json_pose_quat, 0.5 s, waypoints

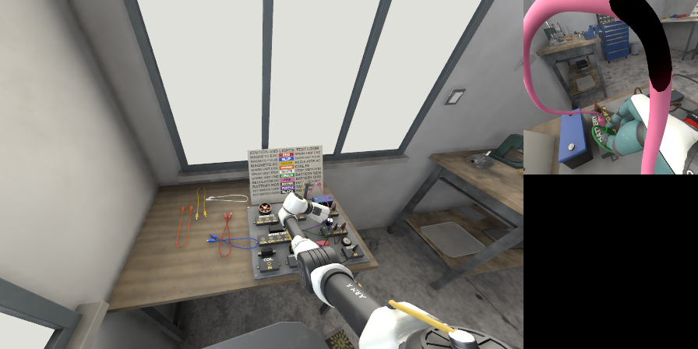R 543 -447 65, 49 -49 -72, -70 -71 0, 0, tips 15 35 124, 16 58 126, 7 44 67, -10 40 59, -21 40 53. Base. Camera 66 -9 740, 76 -20 -62, -25 -97 1
{"arm": {"position": [0.543, -0.447, 0.065], "rotation": [0.144, 0.857, -0.353, 0.347], "gripper": 0.000, "thumb": [0.015, 0.035, 0.124], "index": [0.016, 0.058, 0.126], "middle": [0.007, 0.044, 0.067], "ring": [-0.010, 0.040, 0.059], "little": [-0.021, 0.040, 0.053]}, "base": [0.000, 0.000, 0.000]}

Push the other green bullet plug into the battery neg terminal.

{"arm": {"position": [0.555, -0.454, 0.068], "rotation": [0.144, 0.859, -0.351, 0.343], "thumb": [0.017, 0.050, 0.119], "index": [0.018, 0.043, 0.121], "middle": [0.007, 0.045, 0.063], "ring": [-0.010, 0.041, 0.057], "little": [-0.021, 0.041, 0.051]}, "base": [0.000, 0.000, -0.001]}
